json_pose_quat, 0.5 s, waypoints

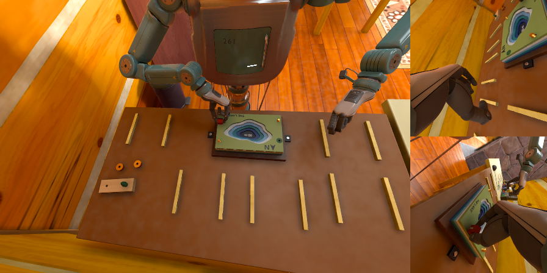R 345 -71 71, 48 0 -87, 1 100 0, 7, tips 15 32 124, 15 63 125, 7 45 63. L 416 328 139, 45 10 -89, -65 72 -24, 28, tips 16 -17 107, 16 -76 107, 6 -43 74. Base. Camera 745 -11 722, -44 -16 -89, -11 99 -12
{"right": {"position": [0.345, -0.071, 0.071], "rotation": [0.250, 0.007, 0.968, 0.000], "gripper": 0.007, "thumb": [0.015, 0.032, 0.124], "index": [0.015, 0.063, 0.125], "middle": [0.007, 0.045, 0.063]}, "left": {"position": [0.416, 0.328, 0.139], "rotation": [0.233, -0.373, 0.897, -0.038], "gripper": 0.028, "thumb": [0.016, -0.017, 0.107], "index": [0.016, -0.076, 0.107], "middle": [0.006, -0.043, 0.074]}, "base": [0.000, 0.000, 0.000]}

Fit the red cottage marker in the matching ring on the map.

{"right": {"position": [0.344, -0.071, 0.071], "rotation": [0.255, 0.007, 0.967, -0.002], "gripper": 0.016, "thumb": [0.015, 0.024, 0.125], "index": [0.015, 0.070, 0.126], "middle": [0.007, 0.043, 0.066]}, "left": {"position": [0.417, 0.328, 0.139], "rotation": [0.230, -0.377, 0.896, -0.045]}}
